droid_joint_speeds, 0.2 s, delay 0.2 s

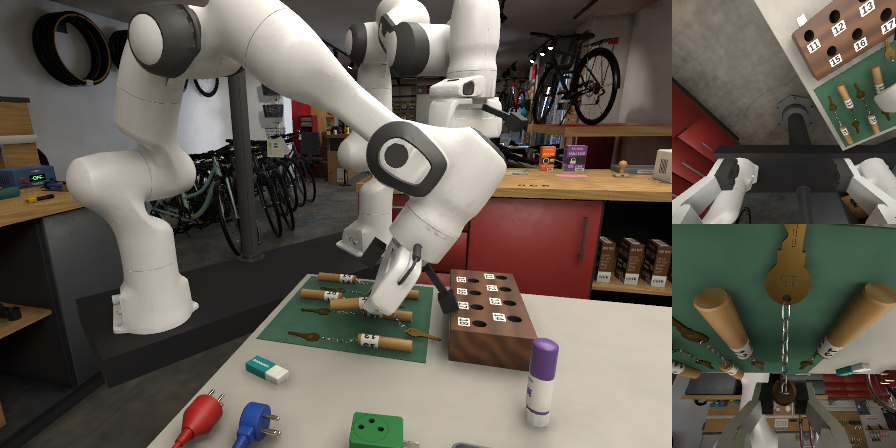R joints 14 30 11 100 -12 84 -7, 566 -166 56, -44 -33 -84, 60 -80 0, 17. L joints 21 -5 5 119 0 66 26, 533 125 252, 0 0 -100, 0 -100 0, 80. Camera 960 -568 326, -74 62 -26, 64 76 -2

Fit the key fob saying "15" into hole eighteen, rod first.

[-0.09, -0.39, 0.04, 0.19, 0.20, -0.50, 0.00, 1.00, 0.00, 0.00, 0.00, 0.00, 0.00, 0.00, 0.00, 0.00]
